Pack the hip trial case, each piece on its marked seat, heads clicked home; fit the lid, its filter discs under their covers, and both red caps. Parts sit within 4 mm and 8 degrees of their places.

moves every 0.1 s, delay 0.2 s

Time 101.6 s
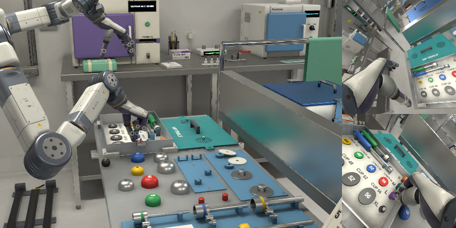C517 R469615579500600501588500547000t514539625i517550625m506544569r490541561l479540555e421597494 L448556641500600500412500453096t515512623i521394624m504394625r487393622l472396602e379522697

Rm500500502
Rm500500502r500500501
hold
hold
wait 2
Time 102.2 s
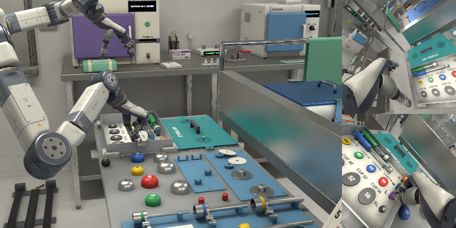C517 R469615579500600501589500547000t514539625i517550625m506543574r490540565l479539559e421597494 L448556641500600500412500453096t515512623i521394624m504394625r487393622l472396602e379522697

Rt501504499
hold
R499494498t501503499i500501500
R496485494
R490483483502498501500t501501499i500504501
R482488470504495503500t501492500i499512502
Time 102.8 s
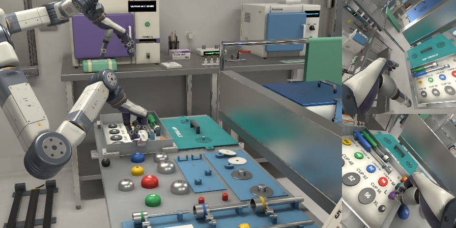C517 R468613579500600501589500547000t514539625i517550625m506543574r490540566l479539559e421597494 L448556641500600500412500453096t515512623i521394624m504394625r487393622l472396602e379522697

R476495461506493504500t501484500i498523502
R475498459506492504500t500483500i498524501
R476502461506492504500t500488499e453475453
R477507462506493504500i500505498e441488468
